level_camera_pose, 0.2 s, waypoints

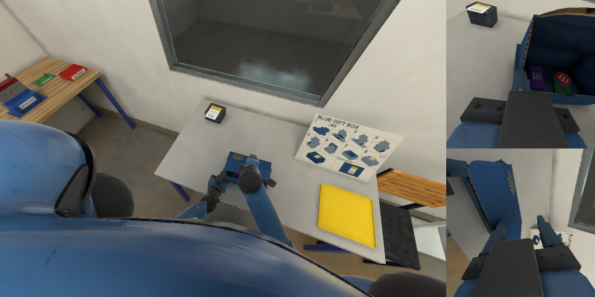R 126 673 322, 18 75 64, 21 -66 72, 69. L 9 827 354, 34 39 86, 93 1 -37, 0. Base. Head 17 59. Camera 926, 0 86 52, 100 0 0
R531668331518575564521434572069 L502707338534539586593501463000 B500500500 E500500

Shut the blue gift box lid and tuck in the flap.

R531675330515584552523446581070 L502709338533541585593500464000 E499500
